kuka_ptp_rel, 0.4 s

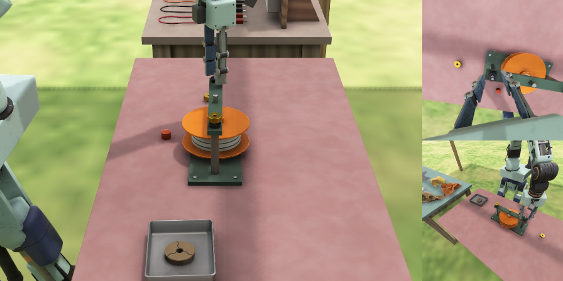R joints -33 42 11 86 -9 53 17, 460 364 154, 0 0 -100, 49 -87 0, 46. Torso joints 395. Base. Camera 570 -1074 805, -7 86 -50, 100 8 -1

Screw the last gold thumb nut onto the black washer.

PTP_REL {A1 1.26, A2 -1.34, A3 3.41, A4 -2.42, A5 -1.87, A6 4.26, A7 -10.87}
GRIP(49.1)
